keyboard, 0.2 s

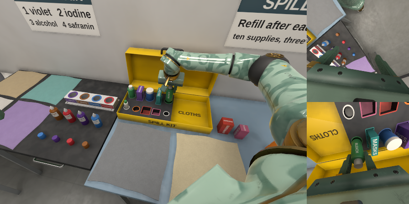R 86 453 527, 6 95 29, -98 0 20, 36. L -418 249 171, 0 100 0, -85 0 -52, 110. Base. Head -31 46. Camera 568, 0 72 70, 100 0 0

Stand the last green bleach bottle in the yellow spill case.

R> a1 f2 x6
